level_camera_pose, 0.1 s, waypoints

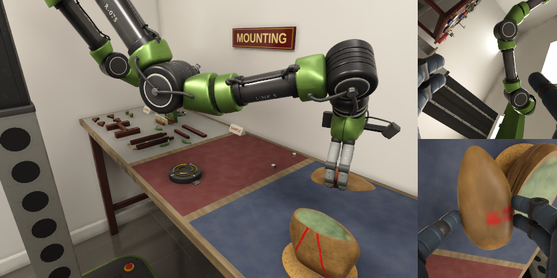R 265 298 507, 0 100 -1, -56 -1 -83, 53, tips 0 -37 144, 12 32 146, -12 34 146. L -96 196 1103, -7 0 -100, 65 -76 -5, 91, tips 0 55 145, 12 -54 146, -12 -54 146. Base. Camera 480, -1 38 93, 100 4 0
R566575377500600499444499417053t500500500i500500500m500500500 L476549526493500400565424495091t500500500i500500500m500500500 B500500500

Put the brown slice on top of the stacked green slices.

R569575369499600498433498426038t500521495i500483496m500484497 L476549526492501400565424494092
